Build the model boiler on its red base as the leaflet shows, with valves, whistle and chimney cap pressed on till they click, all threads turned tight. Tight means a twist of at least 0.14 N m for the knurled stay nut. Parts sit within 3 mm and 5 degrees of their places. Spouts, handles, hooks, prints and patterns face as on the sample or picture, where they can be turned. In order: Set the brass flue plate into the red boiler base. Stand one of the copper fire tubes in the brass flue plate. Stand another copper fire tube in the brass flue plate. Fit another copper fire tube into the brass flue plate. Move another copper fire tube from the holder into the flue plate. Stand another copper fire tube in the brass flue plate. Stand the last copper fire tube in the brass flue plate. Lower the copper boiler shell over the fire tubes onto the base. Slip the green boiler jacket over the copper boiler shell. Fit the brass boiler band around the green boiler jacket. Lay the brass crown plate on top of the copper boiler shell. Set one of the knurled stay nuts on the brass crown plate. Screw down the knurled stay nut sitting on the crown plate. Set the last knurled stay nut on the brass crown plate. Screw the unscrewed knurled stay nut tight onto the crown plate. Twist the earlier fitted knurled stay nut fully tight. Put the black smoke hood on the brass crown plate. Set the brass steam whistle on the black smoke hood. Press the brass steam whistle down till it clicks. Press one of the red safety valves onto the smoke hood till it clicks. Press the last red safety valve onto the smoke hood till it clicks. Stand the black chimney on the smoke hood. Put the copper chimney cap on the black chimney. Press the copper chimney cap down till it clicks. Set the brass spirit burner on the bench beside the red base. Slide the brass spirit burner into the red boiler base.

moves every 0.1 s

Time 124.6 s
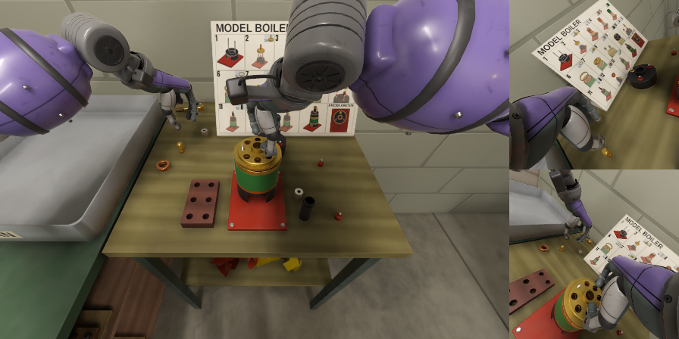C548 R500564327498600498468501595019t517523607i517571608m506543574r490541565e582532294 L453578364500600499452500412027t515474624i523432625m506432625r490460565e397543283 E500548

R522482499500489500500 L511527533500480500500r500500501
R529487498500484500500 L510526532500481501500
R532488497500482500500 L509523529501483501500t500501500
R533489497500481500500 L508520524501486501500
R533489497500481500500 L505516516501491500500
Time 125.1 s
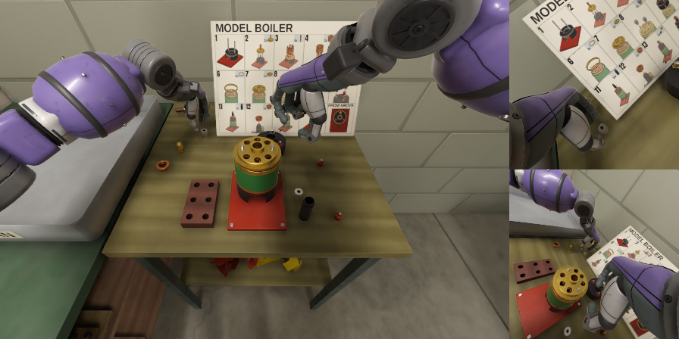C548 R515557326499600498442501582019t517523607i517571607m506543574r490540566e597530284 L458590378500600499479499402029t515476625i524431626m506431625r490460566e411548292 E500548

R534489498500482500500 L503512509501495500500
R534489498501482500500 L501506504501497500500
R533489497501481500500
R533489497500481500500e517498479
R534489497500481499500e513495482
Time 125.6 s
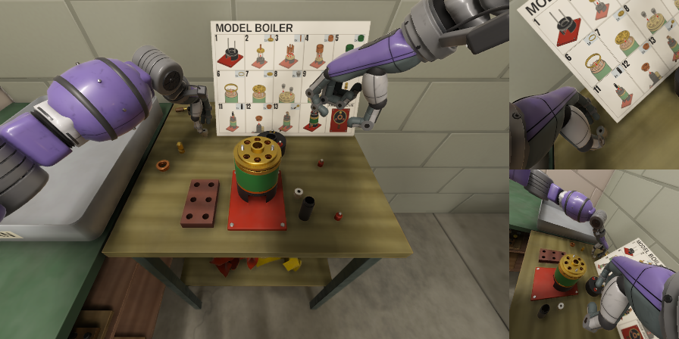C548 R532551325499600499419500559019t517523607i517571607m506543574r490540566e608530272 L459592379500600500483500402029t515476624i524431626m506431625r490460566e413549293 E500548

R534489498501481499500
R532489498501481500500
R531491497500482500500 L500502500
R527491498500485500500
R521493498500488499500
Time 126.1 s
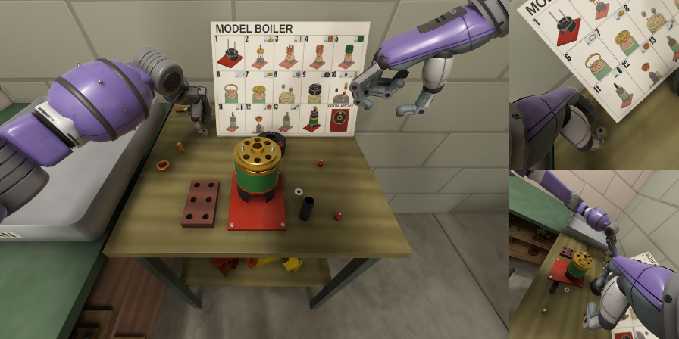C548 R548547324499600500405499532019t517523607i517571607m506543574r490540566e612530266 L459593380500600500483500402029t515476624i524431626m506431625r490460566e413549293 E500548

R515495499500491499500
R508497499
R503499500500498500500
hold
hold
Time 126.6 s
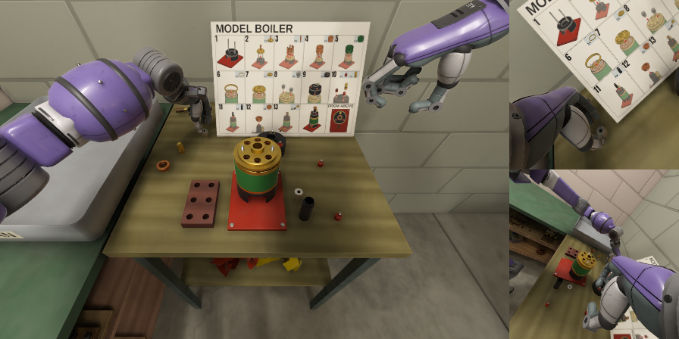C548 R551546323499600500403499526019t517523607i517571607m506543574r490540566e612530265 L459593380500600500483500402029t515476624i524431626m506431625r490460566e413549293 E500548

L500506500
L500511500
L500513500
L500510500
L500506500
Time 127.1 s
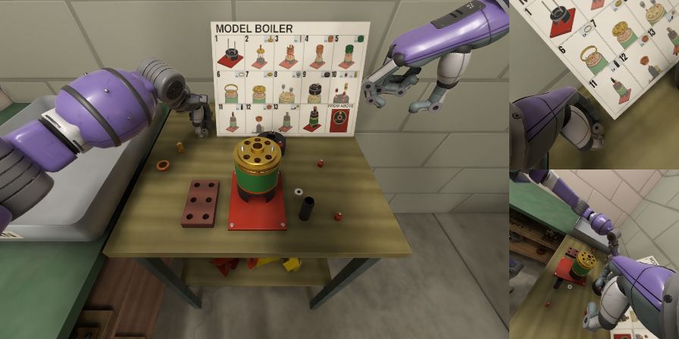C548 R551546323499600500403499526019t517523607i517571607m506543574r490540566e612530266 L458598380500600500483500402029t515476624i524431626m506431625r490460566e414551292 E500548

Lt500497500i500504500m500503500
L500500500500501500500t500494500i500506500m500505500
Li500506500m500505500
L500500500500501500500t500495500i500506500m500505500
Lt500496500i500506500m500505500
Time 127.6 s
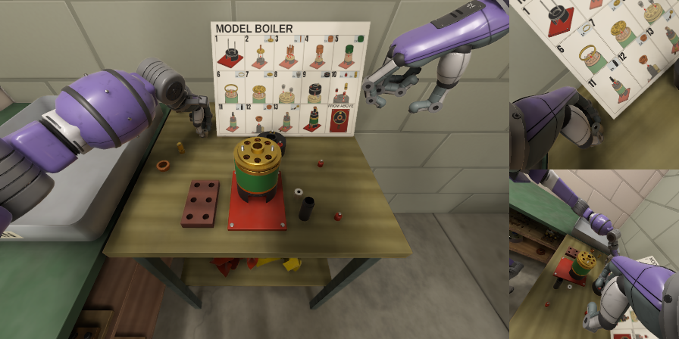C548 R551546323500600500403499526019t517523607i517571607m506543574r490540566e612530266 L459598380500600500481500402016t515469625i524439626m506438625r490460566e414552292 E500548

Lt500495500i500506500m500505500
Lt500500499i500501500m500505500
Lt500496499i499503499m500501499
Lt501490497i499506498m500502498r500500498
Lt501486497i499507498m500503498r500500497
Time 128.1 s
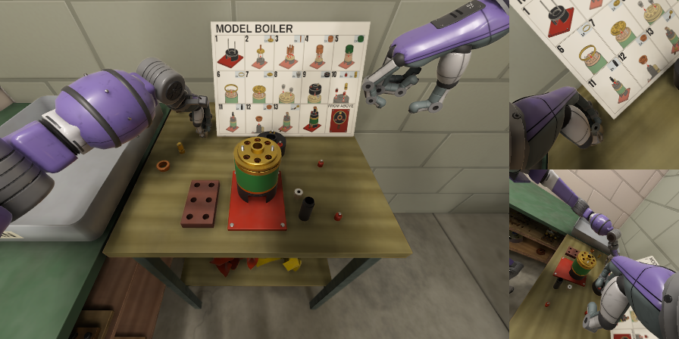C548 R551546323499600500403499526019t517523607i517571607m506543574r490540566e612530266 L459598380500600500481500402013t514469624i524441626m506440625r490460565e414552292 E500548

Lt502488497m500504498r500500497
Lm500505498r500500497
Lr500500497
L501499500t502488496i498507497r500500497
L502493496r500500497
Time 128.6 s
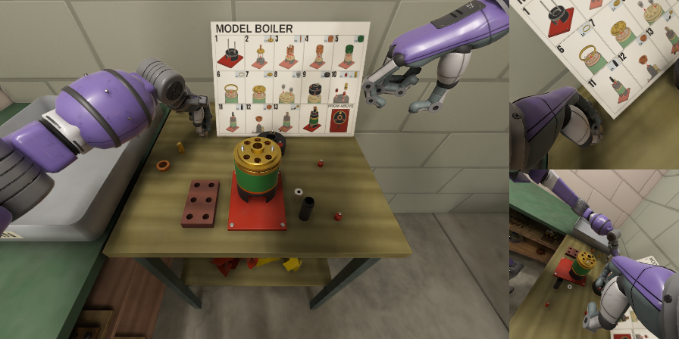C548 R551546323500600500403499526019t517523607i517571607m506543574r490540566e612530265 L459598380500600500481500402012t515468624i524441626m507440625r490460560e414552292 E500548

L506484491500501500500r500499497
L512476480500502500500t502487497m499506498r500499497
L519472470500503500500i498508498e486490495
L523470462500503500500t502486496r500499498e485488495
L525467459499504500500t502485495i498509497m500506497
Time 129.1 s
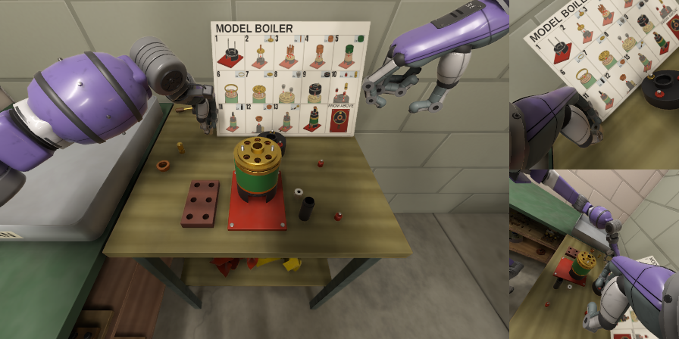C548 R551546323499600500403499526019t517523607i517571607m506543574r490540566e612530265 L467584366500600501478501403012t515468625i524441626m506441625r490458556e408548290 E500548

L525468459499504500500r500498499
L526467459499504500500
L526468458499504500500
L526467458499504500500
L525468459499504500500e505484506
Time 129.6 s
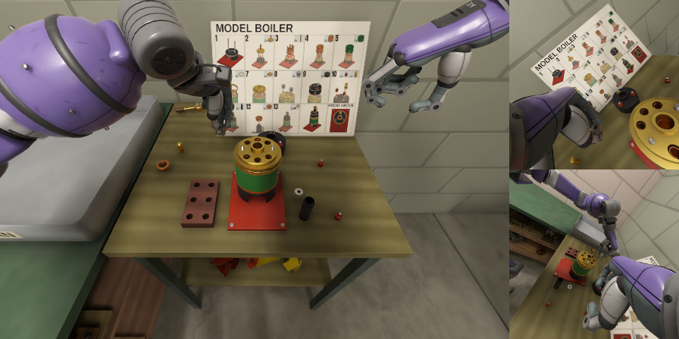C548 R551546323499600500403499526019t517523607i517571607m506543574r490540566e612530266 L480568345500600500471500404012t515468624i524442626m506441625r490457556e407543290 E500548

L524469461499503500500
L522472465499503500500
L519478471499503500500
L515486476
L511496482500502500500
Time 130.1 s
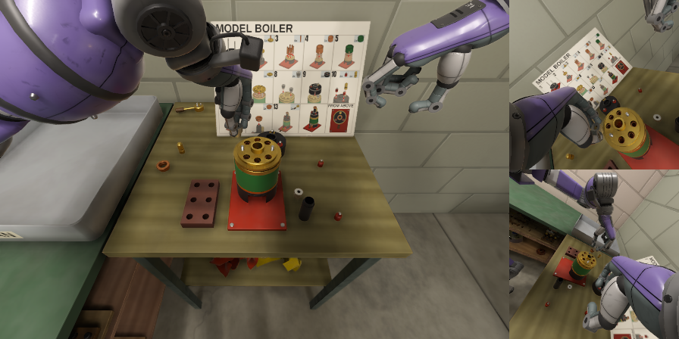C548 R551546323500600500403499526019t517523607i517571607m506543574r490540566e612530266 L489557329500600500467500406012t515468624i524442626m506441625r490457556e411536294 E500548

L507505489
L503510495
L501508499
hold
hold
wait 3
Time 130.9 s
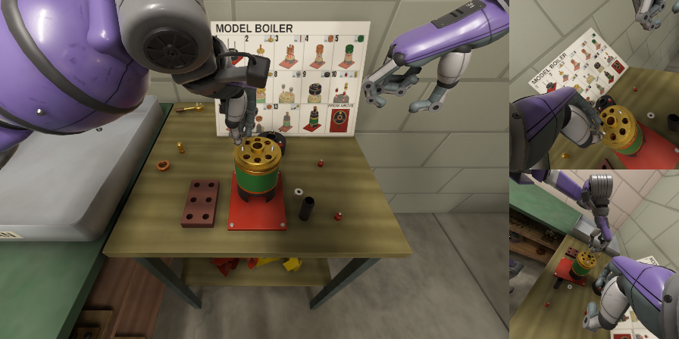C548 R551546323499600500403499526019t517523607i517571607m506543574r490540566e612530266 L491560327500600500466500406012t515468624i524442626m506441625r490457556e412538294 E500548

hold
L500500500500500499500
L500500500501500497500
L500501500
L500503501
L500505501
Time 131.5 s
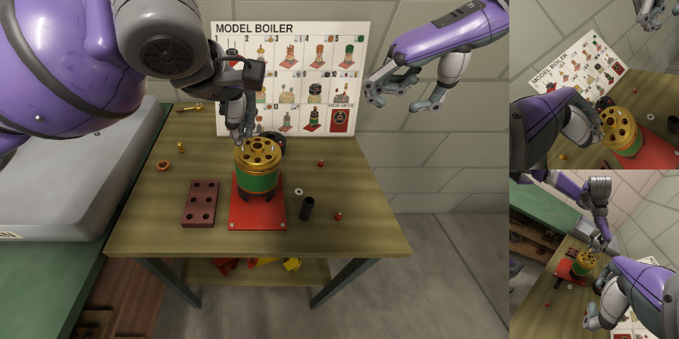C548 R551546323499600500403499526019t517523607i517571607m506543574r490540566e612530266 L491561328502600501466502406012t515468624i524442626m506441625r490457556e411539293 E500548

L500506500
L500505500
L500505500
L500505500
hold
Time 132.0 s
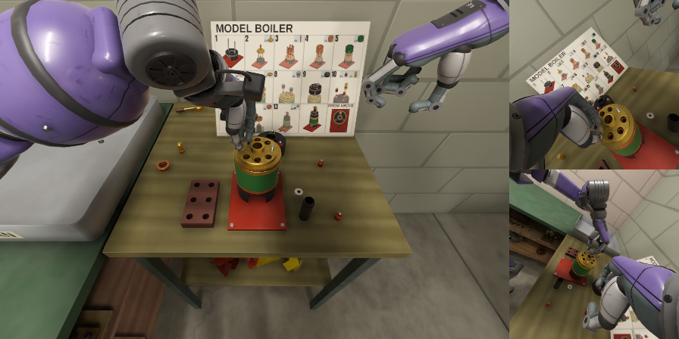C548 R551546323499600500403499526019t517523607i517571607m506543574r490540566e612530266 L491563328502600501466502406012t515468624i524442626m506441625r490457556e410541293 E500548

L500500500
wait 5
L500500500500512500500
L500500500501521500500t502488497i499506498m500504499
L500500500501518499500t501496499i500502499m500502499
Lt500501500i500499500m500499500
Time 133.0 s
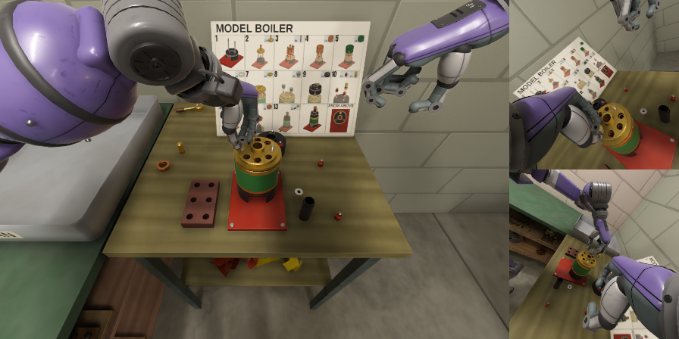C548 R551546323500600500403499526019t517523607i517571607m506543574r490540566e612530266 L491563328503600501448503415013t515468625i524441626m506440625r490457556e407541291 E500548

Lt500501500
Lt500502500i499499500m500498500
Lt500502500i500498500m500497500
Lt500505500i500493500m500494500r500501502
Lt500504500r500501505
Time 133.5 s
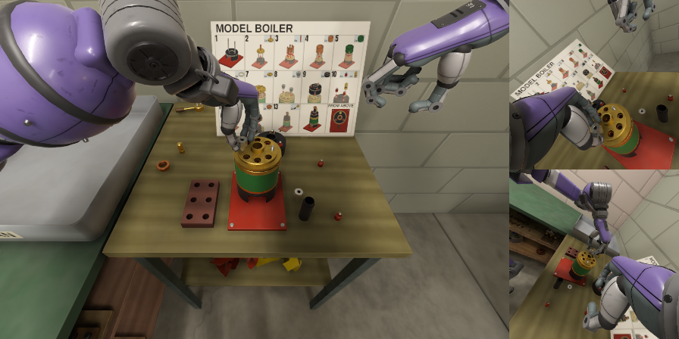C548 R551546323499600500403499526019t517523607i517571607m506543574r490540566e612530266 L491563327503600501447503415023t515473625i524435626m506435625r490457557e407542291 E500548

Lt500502499r500501505
Lr500501505
L499500501500500501500t500499500r500501505
L494501504499500502500r500502504
L488501507498500502500i500500499r500501503
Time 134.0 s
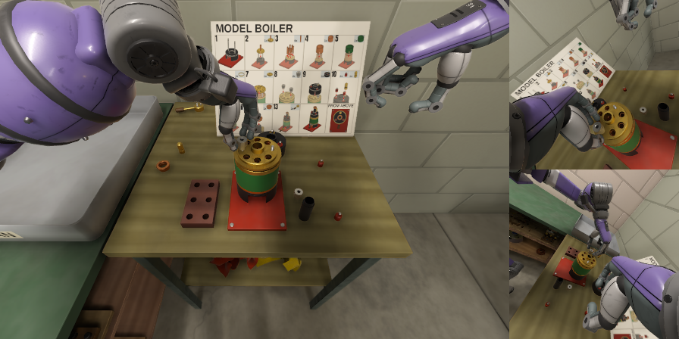C548 R551546323499600500403499526019t517523607i517571607m506543574r490540566e612530266 L489563328501600500447501415026t515474624i524433626m506433625r490460565e407541291 E500548

L482501503499500502500
L482501496
L494500491
L508500489
L518500488
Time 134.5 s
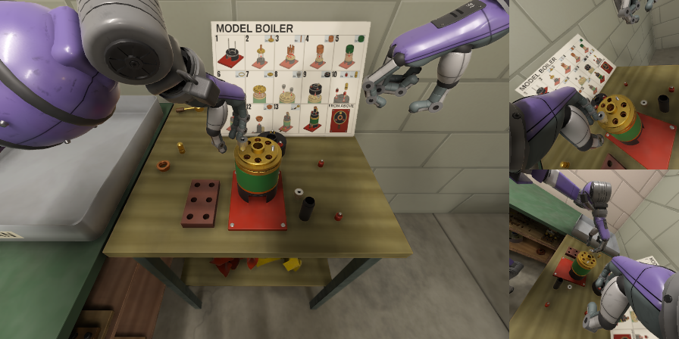C548 R551546323500600500403500526019t517523607i517571607m506543574r490540566e612530265 L486563327500600500448500415027t515474624i522430625m506433625r490460566e404541288 E500548

L523500484i501501500
L525500482
L522500486i500508499
L518501504i500502500m501508498
L512500523m500505499e514496508
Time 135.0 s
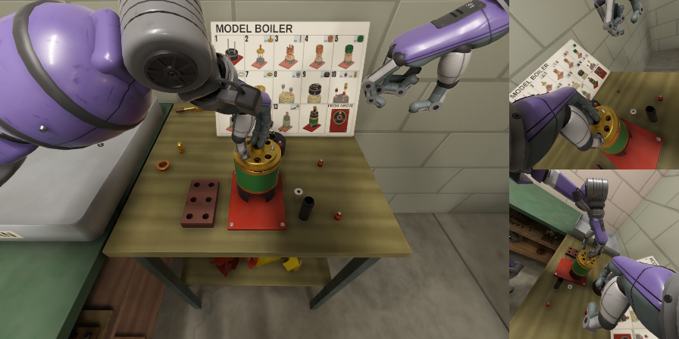C548 R551546323500600500403499526019t517523607i517571607m506543574r490540566e612530266 L496564324500600500447500415025t515474624i524434625m507433625r490460566e411542294 E500548

L499500527i500499500m500501500
L487500520
L479500514m500499500
L475500512
L472501501t489496499
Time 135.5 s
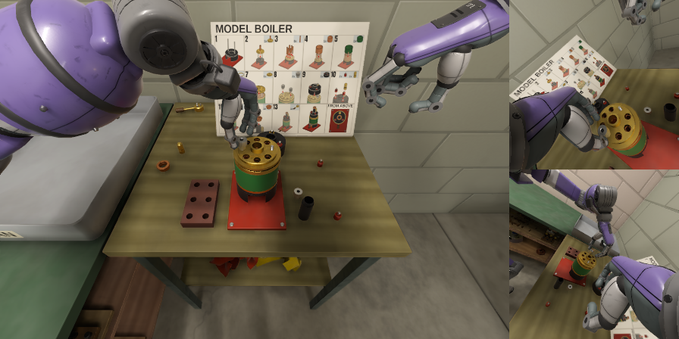C548 R551546323499600500403499526019t517523607i517571607m506543574r490540566e612530266 L488563332500600500447500415029t517477625i524433625m506433625r490460566e408541292 E500548

L476501487t492492498
L491500480t499498499
L508499483t502500500
L518500487
L524501485
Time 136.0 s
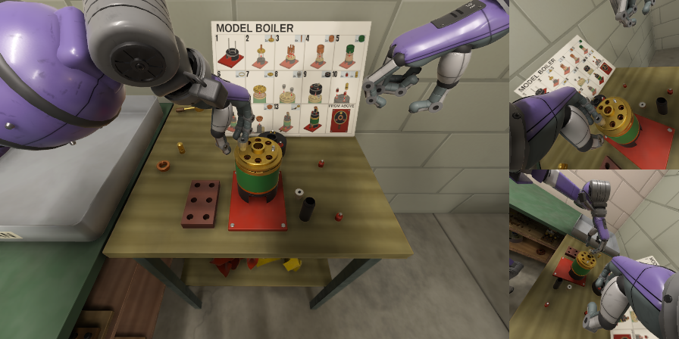C548 R551546323500600500403500526019t517523607i517571607m506543574r490540566e612530265 L488563325500600500448500415029t515474624i523426626m506432625r490460566e405541289 E500548

L524501483i501507499
L521500486i500507499
L517501504i500502500m500508498e514497509
L512500523i500499500m500505499
L499500527i500499500m500501500
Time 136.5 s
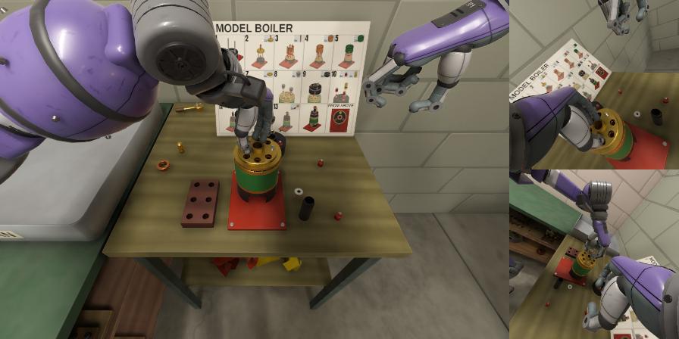C548 R551546323500600500403500526019t517523607i517571607m506543574r490540566e612530265 L496563327500600500447500415025t515474624i524433625m506434625r490460566e413540294 E500548

L487500519
L479500514m500499500
L476501512
L472501501t489495499
L476501487t491492499
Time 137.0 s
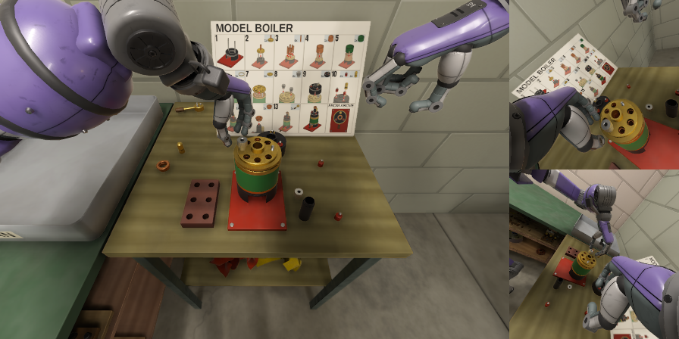C548 R551546323499600500403499526019t517523607i517571607m506543574r490540566e612530265 L486564331500600500447500415026t514474624i524433625m506433625r490460566e406541290 E500548

L491500480t498498500
L507499483t502500500
L518500487
L524500485
L524500483i501508499e517497511
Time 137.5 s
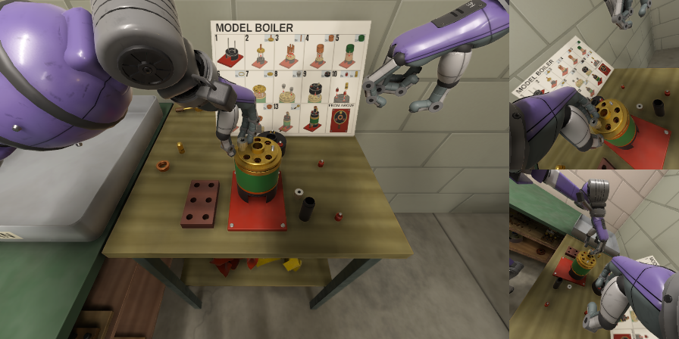C548 R551546323500600500403500526019t517523607i517571607m506543574r490540566e612530265 L490563324500600500448500415030t515473624i524430626m506427626r490460566e406541290 E500548

L521500486i500507499e516497510
L517501504i500501500m501508498e515498509
L512500523m500505499
L500500527m500501500
L487501519
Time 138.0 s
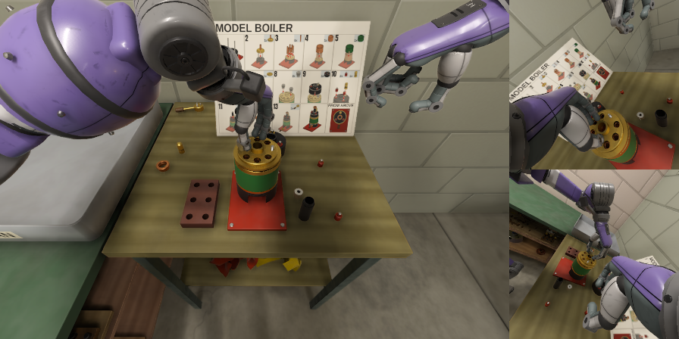C548 R551546323499600500403499526019t517523607i517571607m506543574r490540566e612530265 L495564329500600499447500415026t517474624i524433625m507433625r490460566e413540294 E500548

L479500515
L476500512
L472501501t489496500
L475501487t491492499
L491500480t498498500
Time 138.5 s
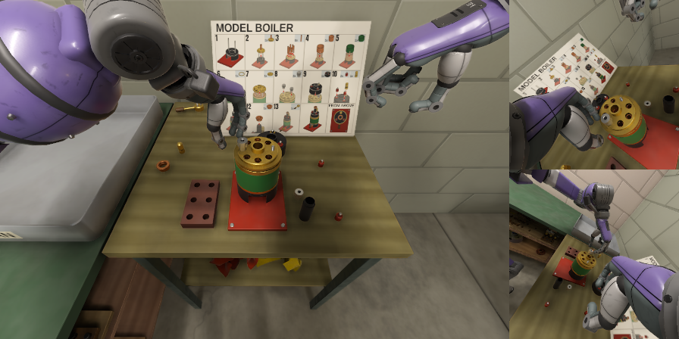C548 R551546323499600500403499526019t517523607i517571607m506543574r490540566e612530265 L484564328500600500447500415025t513473624i524433625m507433625r490460566e404541288 E500548

L507499483t501500500
L518500487
L524501485
L524501482t501500500i501507499
L522500486i500507499e515497510
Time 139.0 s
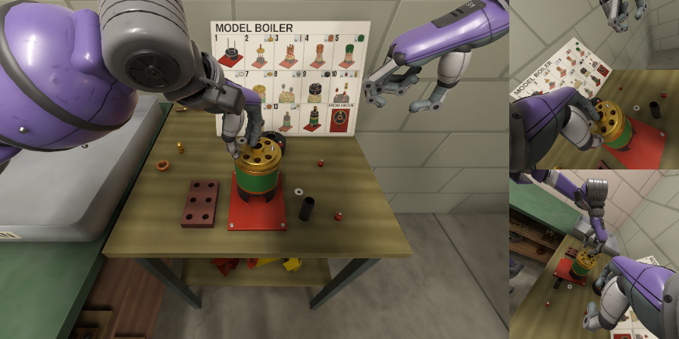C548 R551546323500600500403499526019t517523607i517571607m506543574r490540566e612530265 L492564322500600500447500415029t515473624i524433625m506426627r490460566e408541291 E500548

L518501504i500502500e514496509
L512500523i500499500m500506499
L499501527i500499500m500501500
L487500519
L479500514m500499500
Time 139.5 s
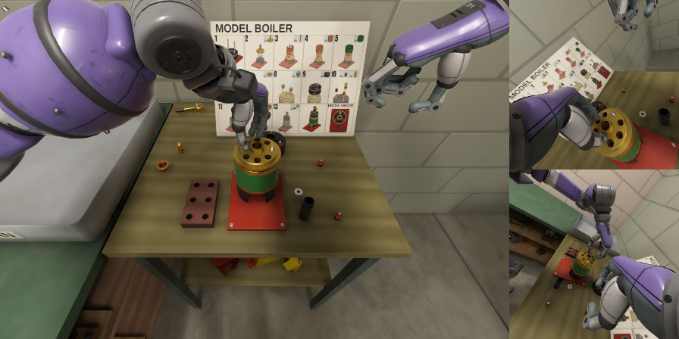C548 R551546323499600500403499526019t517523607i517571607m506543574r490540566e612530266 L494564330500600499447500415027t523475625i524433625m507433625r490460566e411541294 E500548

L477500514t494499499
L483500512t489496499
L493500507t491491498
Lt498497500
Lt501500500
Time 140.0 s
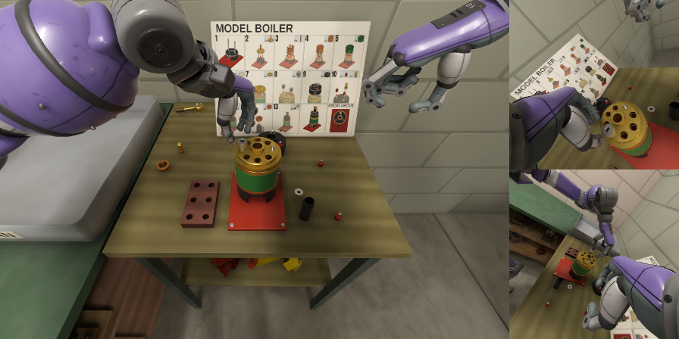C548 R551546323499600500403499526019t517523607i517571607m506543574r490540566e612530266 L488564334500600500447500415025t513473624i524433625m507433625r490460566e407541291 E500548

hold
hold
L489501489
L482501479t501500500
L490500478
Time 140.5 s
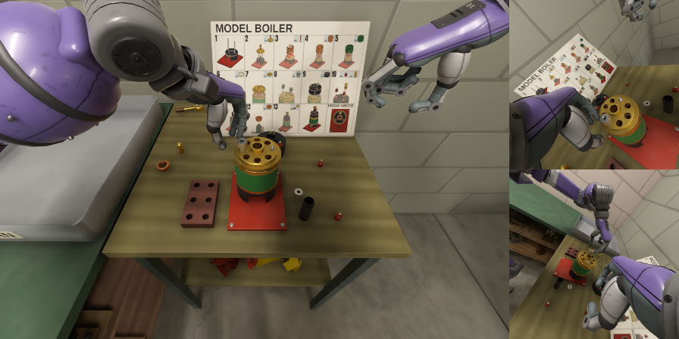C548 R551546323499600500403499526019t517523607i517571607m506543574r490540566e612530266 L484564328500600500447500415026t515474624i524433625m507433625r490460566e403541288 E500548

L507500484
L518500488
L524500485
L524500483i501507499
L521501486i500507498
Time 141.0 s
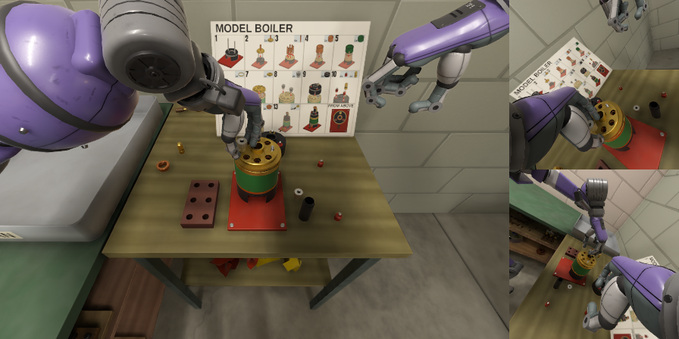C548 R551546323500600500403499526019t517523607i517571607m506543574r490540566e612530265 L492564322500600500447500415029t515474624i524433625m506426627r490460566e408541291 E500548

L518501504i500502499m500508498
L512500523i500499500m500506498e513496508
L499500527m500501500
L487500519i500499501
L479500514
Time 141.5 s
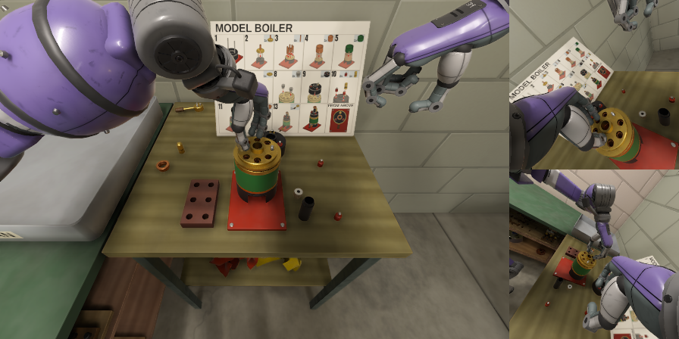C548 R551546323499600500403499526019t517523607i517571607m506543574r490540566e612530266 L494564330500600499447500415028t522476625i524432625m506433625r490460566e411540294 E500548

L476500512t494499500
L473501501t489496500
L476501487t492492499
L490500480t499498500
L507499483t502500500
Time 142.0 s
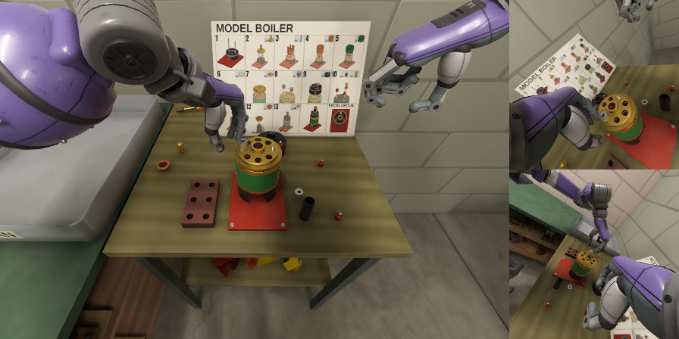C548 R551546323499600500403499526019t517523607i517571607m506543574r490540566e612530266 L484564327500600500447500415026t513473625i524432626m506433625r490460566e403541288 E500548

L518500487
L524501485
L524501482i501508499
L522500486i500508499
L519501503i500502499m501508498
